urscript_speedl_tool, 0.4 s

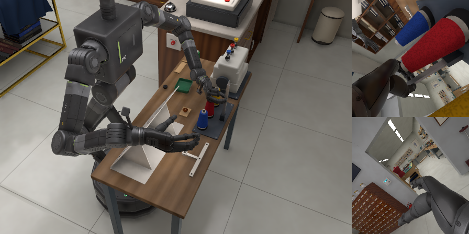R 52 753 696, 79 7 61, 61 -6 -79, 96, tips 15 -12 123, 21 106 124, 4 106 125, -13 107 122, -28 104 102. L 285 1081 1201, 91 1 -43, 43 0 91, 9, tips 15 -33 124, 23 -57 125, 6 -57 125, -10 -38 59, -21 -40 53. Base. Camera 1240, 2 71 70, 100 -3 0

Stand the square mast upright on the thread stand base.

speedl(in_tool([0.000, 0.000, 0.000, 0.00, 0.00, 0.00]), a=5) # right
rq_move(0) # right
set_thumb([0.000, 0.000, 0.000]) # right
set_index([0.000, 0.000, 0.000]) # right
set_middle([0.000, 0.000, 0.000]) # right
set_ring([0.000, 0.000, 0.000]) # right
set_little([0.000, 0.000, 0.000]) # right
speedl(in_tool([0.000, 0.000, 0.000, 0.00, 0.00, 0.00]), a=5) # left
rq_move(217) # left
set_thumb([-0.002, 0.043, 0.013]) # left
set_index([0.002, -0.026, 0.008]) # left
set_middle([0.001, -0.025, 0.008]) # left
set_ring([0.000, 0.000, 0.000]) # left
set_little([0.000, 0.000, 0.000]) # left
set_base([0.000, 0.000, 0.000])
